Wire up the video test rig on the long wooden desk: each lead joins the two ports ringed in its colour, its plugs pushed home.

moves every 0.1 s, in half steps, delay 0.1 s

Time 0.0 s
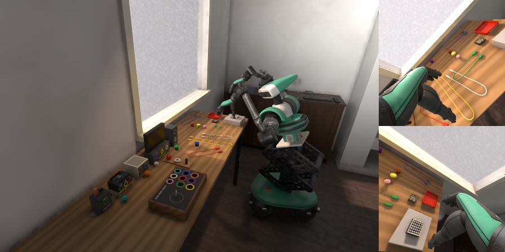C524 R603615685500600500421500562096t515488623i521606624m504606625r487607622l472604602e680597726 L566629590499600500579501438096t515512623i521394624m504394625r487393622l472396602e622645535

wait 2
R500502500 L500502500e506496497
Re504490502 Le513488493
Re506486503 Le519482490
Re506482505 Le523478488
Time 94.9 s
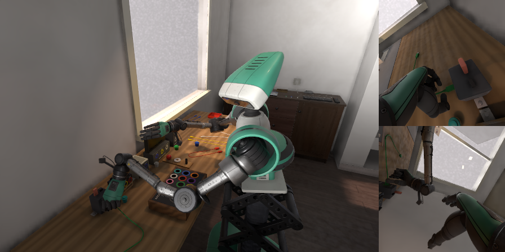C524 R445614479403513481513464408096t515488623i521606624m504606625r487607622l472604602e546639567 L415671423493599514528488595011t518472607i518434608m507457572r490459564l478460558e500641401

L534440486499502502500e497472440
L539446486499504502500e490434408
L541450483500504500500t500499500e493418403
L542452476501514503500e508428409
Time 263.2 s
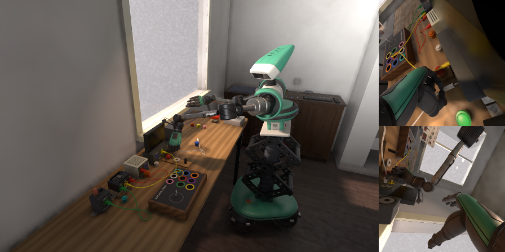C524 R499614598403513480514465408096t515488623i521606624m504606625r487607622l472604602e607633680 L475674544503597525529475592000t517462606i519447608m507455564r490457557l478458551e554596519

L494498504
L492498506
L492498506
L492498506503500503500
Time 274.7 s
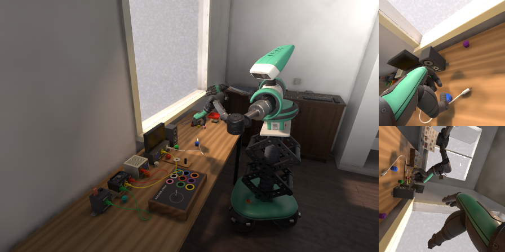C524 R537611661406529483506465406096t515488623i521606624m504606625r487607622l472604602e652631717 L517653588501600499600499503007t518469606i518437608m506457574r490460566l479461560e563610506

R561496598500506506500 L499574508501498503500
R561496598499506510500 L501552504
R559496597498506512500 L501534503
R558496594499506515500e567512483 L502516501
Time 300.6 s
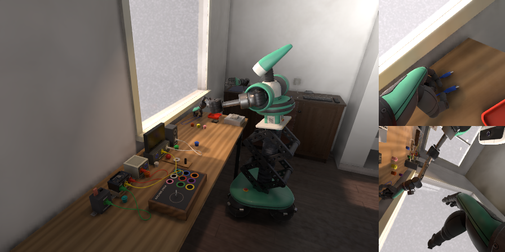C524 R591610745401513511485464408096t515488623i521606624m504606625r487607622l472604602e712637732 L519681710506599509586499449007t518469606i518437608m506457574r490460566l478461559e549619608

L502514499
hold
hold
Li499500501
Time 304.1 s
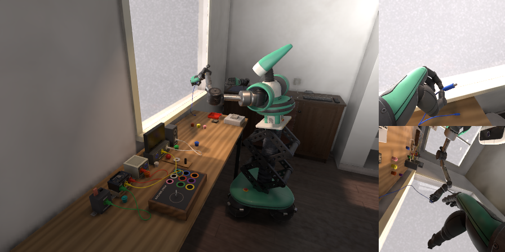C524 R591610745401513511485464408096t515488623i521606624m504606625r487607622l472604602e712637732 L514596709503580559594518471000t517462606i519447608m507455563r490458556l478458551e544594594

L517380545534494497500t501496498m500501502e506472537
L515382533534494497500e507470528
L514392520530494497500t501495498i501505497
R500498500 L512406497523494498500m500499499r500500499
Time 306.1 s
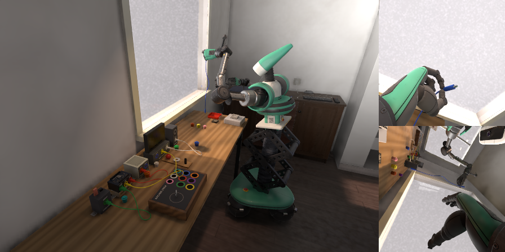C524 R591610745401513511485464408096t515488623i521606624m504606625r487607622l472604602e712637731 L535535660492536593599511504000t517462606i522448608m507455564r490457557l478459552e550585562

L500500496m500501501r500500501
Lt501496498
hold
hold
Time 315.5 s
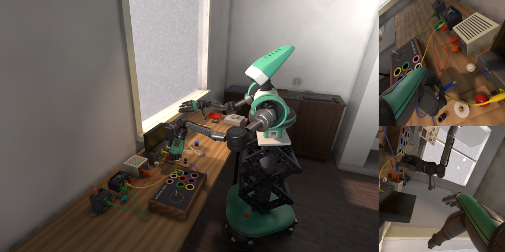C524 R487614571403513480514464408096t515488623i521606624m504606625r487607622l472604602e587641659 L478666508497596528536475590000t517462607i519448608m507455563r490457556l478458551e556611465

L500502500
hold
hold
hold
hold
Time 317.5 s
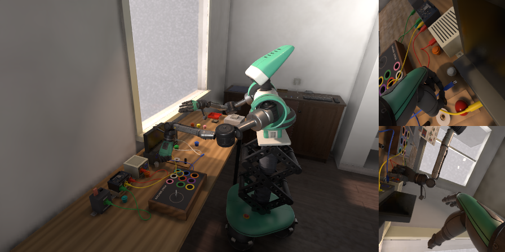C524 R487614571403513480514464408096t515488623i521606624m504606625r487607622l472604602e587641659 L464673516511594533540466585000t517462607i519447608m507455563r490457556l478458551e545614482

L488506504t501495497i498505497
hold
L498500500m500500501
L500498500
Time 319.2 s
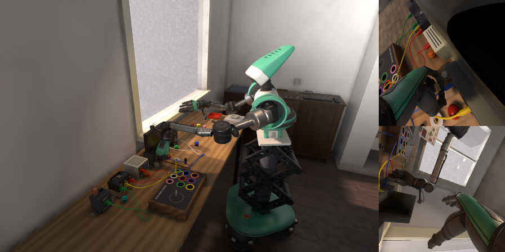C524 R487613571403513480514464408096t515488623i521606624m504606625r487607622l472604602e587641659 L460673518510594533540466585000t516462607i523447610m507455563r490457556l478458551e543613488

hold
hold
L492496506t505487493i503513491m500500501
L488496508502500504500t506480487i504519485r500501501l501501501
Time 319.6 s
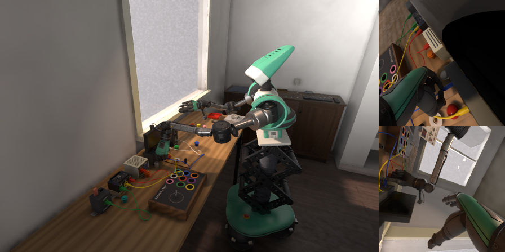C524 R487613571403513480514464408096t515488623i521606624m504606625r487607622l472604602e587641659 L459672518510594533540466585000t514461606i519447609m507455563r490457556l478458551e542613489

L484496514502500506500t507476483i506523481l501500500
L480496516502502506500r500500499
L478496520504502506500i506523480r500499499
L476496522504502506500i506524480m500500499
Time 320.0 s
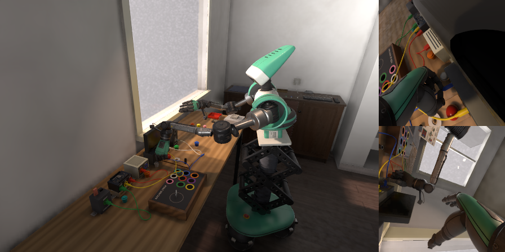C524 R487613571403513480514464408096t515488623i521606624m504606625r487607622l472604602e587641659 L458672518507594534541466585000t513460606i519446609m507455563r490457556l478458551e542613489

hold
hold
hold
L486496514
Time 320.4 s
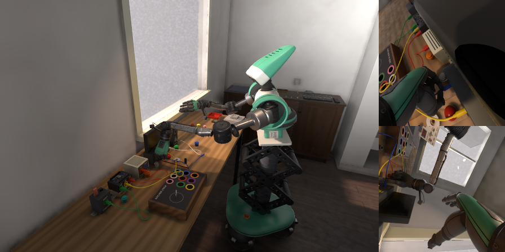C524 R488613571403513480514464408096t515488623i521606624m504606625r487607622l472604602e587641659 L457672519506594534541466585000t513460606i519446610m507455562r490457556l478458551e542614489

L492496510
L500498504t507483488i504518486m500500503r500501502l500501501
L506498500t505496497i501504494m500501506r500501503l501501503
L508498500t504506500i499493498m500503509r500502508l501503506
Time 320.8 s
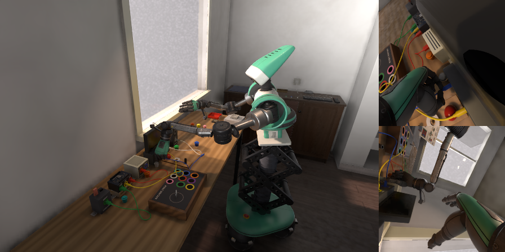C524 R487613571403513480514464408096t515488623i521606624m504606625r487607622l472604602e587641659 L458672519506594535541466584000t513460607i519446610m507455563r490457557l478458551e543614487

L508496498t504508500i499492498m499500505r500502507l501502507
L508490496t503508501i499492500m499500502
L510480494t501504500i500497500m500500502r500500502l500500502
L518462492t500501500m500500502r500500502l500500501
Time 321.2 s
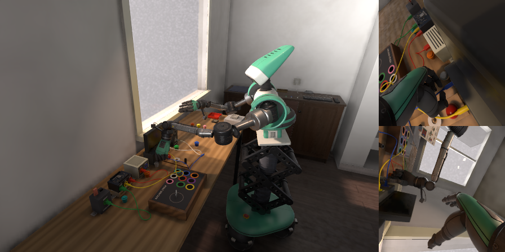C524 R486614572403513481514464408096t515488623i521606624m504606625r487607622l472604602e587641659 L459671519506594535542466584004t518467606i518438607m506457570r490460565l479461559e544614485

L530446485t499503500i499498500m500500502r500500501
L546430479i499498500m500499502
L558422473498504504500
L558430475492514514500e545470429
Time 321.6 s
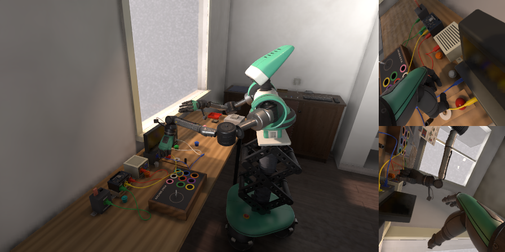C524 R487614571403513480514464408096t515488623i521606624m504606625r487607622l472604602e587641659 L467658515505594534543467584009t517471606i518436607m506457573r490460566l479461560e550609473

L552444479486522524500
L548452483483528530500
L544456485481530532500
L536466489484524526500
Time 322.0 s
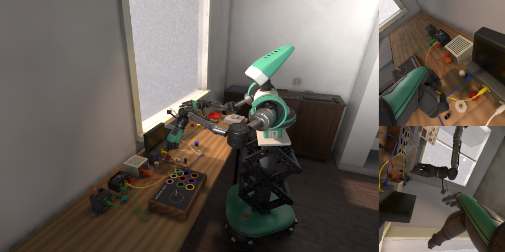C524 R487614571403513480514464408096t515488623i521606624m504606625r487607622l472604602e587641659 L477646510491597524561487578010t517471606i518435607m506456574r490460566l479461560e562604459

L526476494488518518500
L512486496494510510500
L504496498
hold
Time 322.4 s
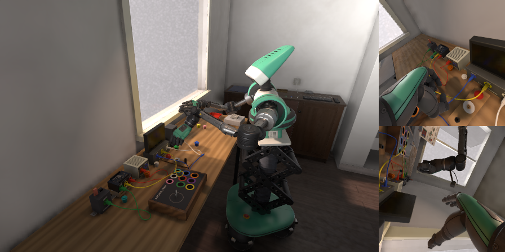C524 R487614571403513480514464408096t515488623i521606624m504606625r487607622l472604602e587641659 L482642508481597518570500571010t517471606i518435607m506456574r490460566l479461560e567603455

hold
hold
hold
R506498516502500498500 L504502504498508498500t500499500i500501500
R515496536502500496500 L510506510498518498500t501495498i501505498m500500499r500500499l500500499
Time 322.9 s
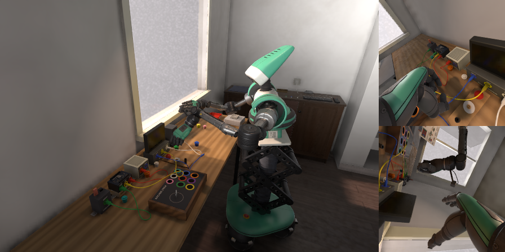C524 R487614572403514480514464408096t515488623i521606624m504606625r487607622l472604602e588640660 L482642508482597518571500571010t517471606i518435608m506456574r490460566l479461560e567603455

R529494563504498492500 L522512516498530496500t500498500i500501500m500500501r500501500l501500500
R540492585506496490500 L530516519496542492500t501495498i501505498m500500498r500500498l500500499
R546492599508496488500 L534518523494550492500t500501501i500499501m500500501r500500501l500500501
R548492605506496488500e572428585 L534520525494552494500
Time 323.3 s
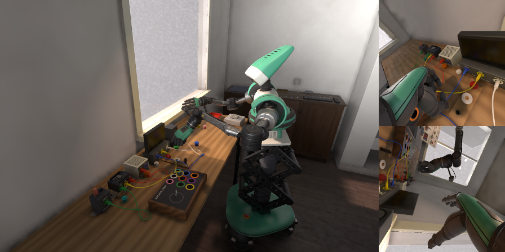C524 R492613584404519480513466407096t515488623i521606624m504606625r487607622l472604602e593633672 L486645511489598519584499554005t518468606i518438607m506457573r490460565l479461559e570603452

R548492605504496490500e583456562 L536522525496552494500
R548492605502494494500 L538522525496554496500
R548492605502494498500 L538520525496554498500
R548494605500494500500 L538522527498552498500
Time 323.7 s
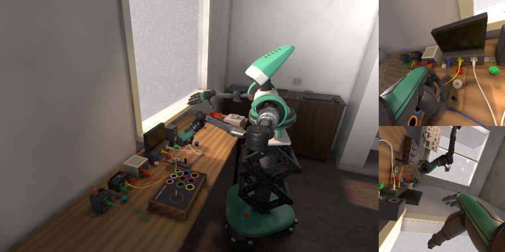C524 R503612606406526478514469406096t515488623i521606624m504606625r487607622l472604602e611623687 L494649517500599516598497518007t518469606i518437608m506457574r490460566l479461560e576601449

R548496605496494504500 L538522527498552500500
R548496603492494510500 L540524527498552502500
R546494599492494514500 L542530527500548502500
R540496593492494514500e550554475 L543536529502540502500
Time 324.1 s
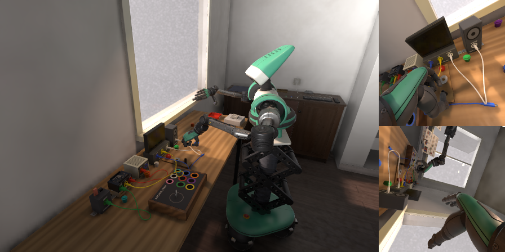C524 R514610632406521472520467408096t515488623i521606624m504606625r487607622l472604602e633628689 L504655523506599511596497474007t518469606i518437608m506457574r490460566l479461560e581601447

R529498573492496510500e527560470 L542546527502530502500
R519502550494498506500e516540478 L540550525504522504500
R508500524 L530542519504514502500
L520526514502508502500
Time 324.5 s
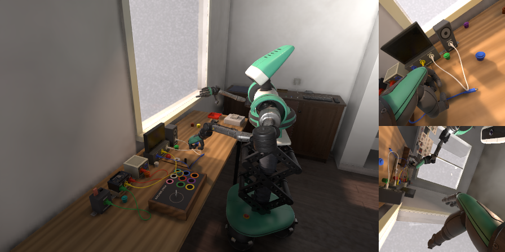C524 R520610645406513469525464410096t515488623i521606624m504606625r487607622l472604602e636636684 L513665529507599512589499454007t518469606i518437608m506457574r490460566l479461560e582602446

L510514506502504500500
hold
hold
hold
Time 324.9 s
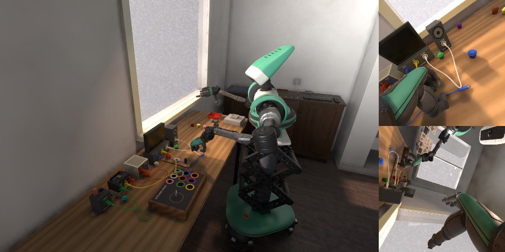C524 R520610645406513469525464410096t515488623i521606624m504606625r487607622l472604602e636636684 L514668531507599512587500451007t518469606i518437608m506457574r490460566l479461560e582602446

L500498500
L500502502
L500518506
L500536510500502500500
L500548514
L504552516500502500500
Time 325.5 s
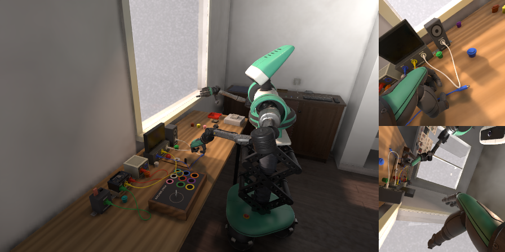C524 R520610645406513469525464410096t515488623i521606624m504606625r487607622l472604602e636636684 L514672532507599512587500451007t518469606i518437608m506457574r490460566l479461560e580603447

L508542516
L512530516
L514520518
L514512516
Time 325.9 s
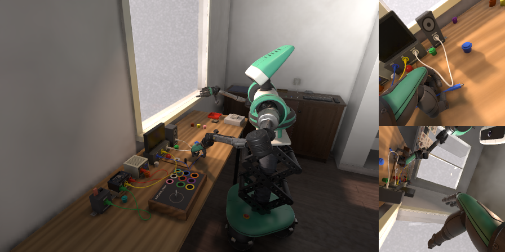C524 R520610645406513469525464410096t515488623i521606624m504606625r487607622l472604602e636636684 L516682535507599512587500450007t518469606i518437608m506457574r490460566l479461560e577608449

L510510512
L506510506
hold
hold
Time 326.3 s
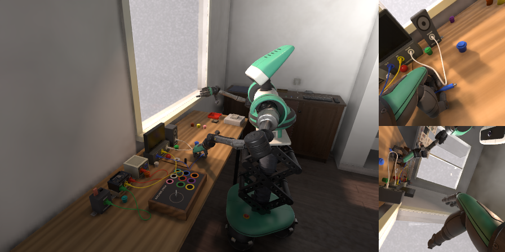C524 R520610646406513469525464410096t515488623i521606624m504606625r487607622l472604602e636636684 L518684538507599512587500450007t518469606i518437608m506457574r490460566l479461560e576609450

hold
hold
L498502500
L498504500
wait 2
L500504498500502500500t500495500i500504500
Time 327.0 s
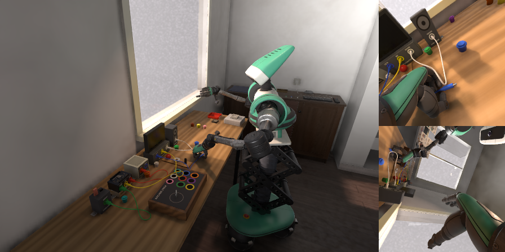C524 R520610645406513469525464410096t515488623i521606624m504606625r487607622l472604602e636636684 L518685538507599512587500450007t518469606i518437607m506457574r490460566l479461560e576610450

R500500500
Li500504500
Li501504501
L498504500500498500500i501504501
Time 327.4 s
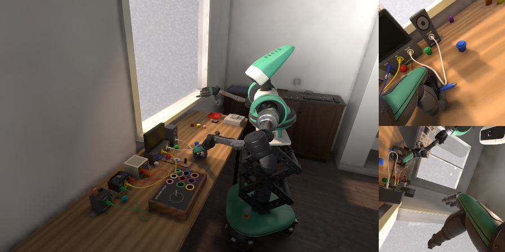C524 R521610646406513469525464410096t515488623i521606624m504606625r487607622l472604602e637636684 L518685538507599512586500449001t518465606i518441607m506457574r490460566l479461560e576609450

Lt499499501i500504501
Lt500498500i500505500
Lt500502500i500502500
L502504498t501498498i501503498m500500499r500500499l500500499
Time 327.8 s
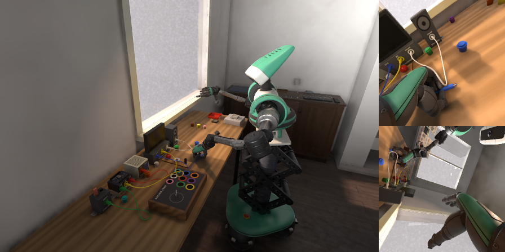C524 R520610646406513469525464410096t515488623i521606624m504606625r487607622l472604602e637636684 L517685538507599512587501450000t517464606i519445608m506457574r490460566l479461560e576610450

Lt501494497i501506496m500500497r500500497l501500497
L504500498t501490495i502508495
L504496498t501491496m500500497r500500497l501499497
L506486498t500494497i500506497m500500497r500500497l501500497
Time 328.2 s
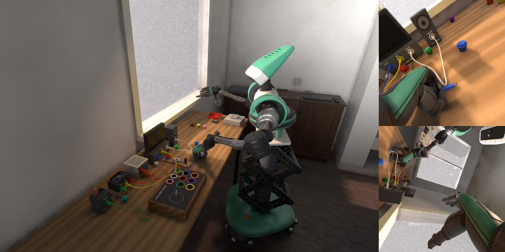C524 R520610646406513469525464410096t515488623i521606624m504606625r487607622l472604602e637636684 L518685538507599512587500450000t518462605i521447607m506456572r490460564l479461557e576609450

L508476496t500496499i498504499m500500497r500500497l501500498
L510464490498496498500t500497499i498503499m500500497r500500497l500500498
L508454484498492494500m500500497r500500497l500500498
L494442474496480486500i501504498m500500497
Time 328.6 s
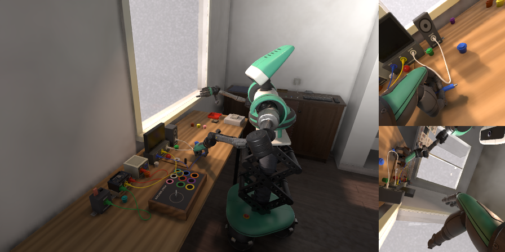C524 R520610645406513469525464410096t515488623i521606624m504606625r487607622l472604602e637636684 L519680536507599512587499451000t517463606i519446608m507456568r490460560l479461555e578607449

L479432464494468478500m500500497r500499498l500499498
L467426457494462476500t501495498i501505498
L459424451494456478500t501494497i501506497m500499498
L453424445494452488500t501493496i501507496r499499499l500499499
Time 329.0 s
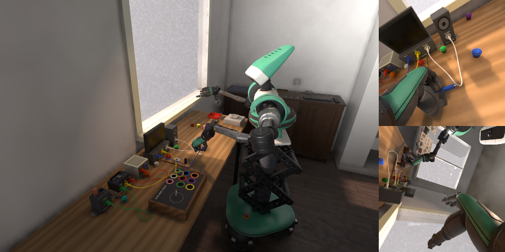C524 R520610646406513469525464410096t515488623i521606624m504606625r487607622l472604602e637636684 L516666529518598512595486471000t517463606i519447608m507456565r491459558l479460552e580603447

L447428443492452500500t501492496i501508496
L445432441492450510500t502491495i502508495l500499499
L443436443494450516500i502509495r500499499
L445438443494452518500t501490495
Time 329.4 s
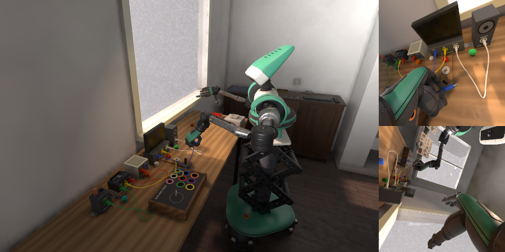C524 R520610645406513469525464410096t515488623i521606624m504606625r487607622l472604602e637636684 L504648515512598515598486512000t517462606i521447608m507455563r490458557l478459551e579600447

L451444449496456516500r500499499
L461458463498466512500
L476474476498478508500e494494500
L488486488t502492496i502508495m500499499
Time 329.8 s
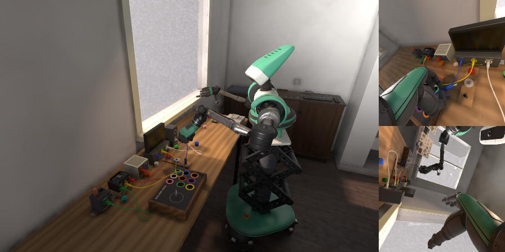C524 R520610645406513469525464410096t515488623i521606624m504606625r487607622l472604602e637636684 L494638506498599515591496540000t517462606i519448608m507455563r490458556l478458551e578599448

Lt501495498i501505497
L502500500500500500500i500504498
Lt501495498m500501501
L500500500
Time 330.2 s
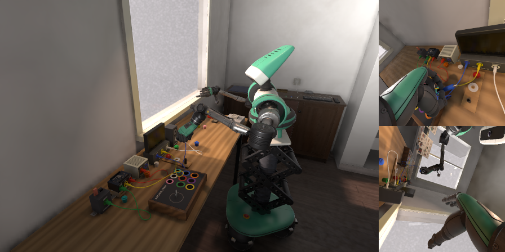C524 R520610645406513469525464410096t515488623i521606624m504606625r487607622l472604602e636636684 L493636505497599514590497543000t517463606i519447608m507454562r490458556l478458551e578599448

hold
R498500496 L498502498500498500500
R492500482502502496500 L490508492500490500500
R481500458504502490500 L478518482500478500500
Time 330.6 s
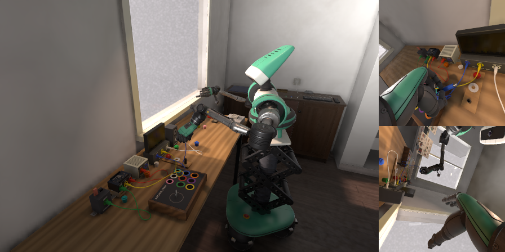C524 R520610644406514469524464410096t515488623i521606624m504606625r487607622l472604602e636636685 L492637504496599514589497546000t517463606i519447608m507456563r490458556l478458551e577599448

R467498431508502482500 L461528471500464502500
R458500409508504478500e446448525 L451538461500452502500
R454502399508506480500 L445542455502446502500t501495498m500500501r500500501l500500501
R452502395506506484500 L445544455500444504500r500500502
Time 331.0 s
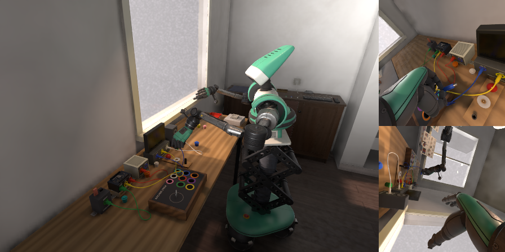C524 R512611629408528472518466408096t515488623i521606624m504606625r487607622l472604602e629629688 L484644497492599513573497568000t517463606i519447608m507456563r490458556l478458551e572601451

R450500391502506488500 L445544457500444506500t501494497i501505497m500500501l501501502
R450502389500506492500 L449546459500450508500i501506497m500500501
R452502389498504496500e407490468 L455550463500462506500t501493496i501506496e469514529
R452502389498504500500e409500456 L461554469498474504500i501507496
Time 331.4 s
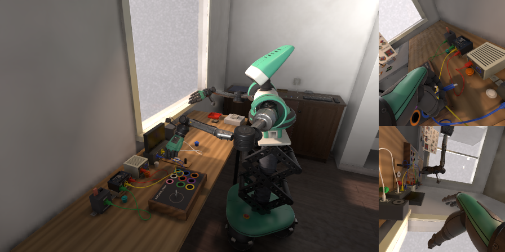C524 R501612605410536476511466407096t515488623i521606624m504606625r487607622l472604602e610625686 L472654488483598510542498591000t517463606i519447608m507456565r490458558l479459553e563606458

R452504387498504504500 L468556475498484504500t502492496
R452506387498504508500 L478554480498492502500t502491496i502508495r500500499l500499499
R452504387498502510500 L484540486t502491495m500500499
R452504387498502512500 L492522494500498502500
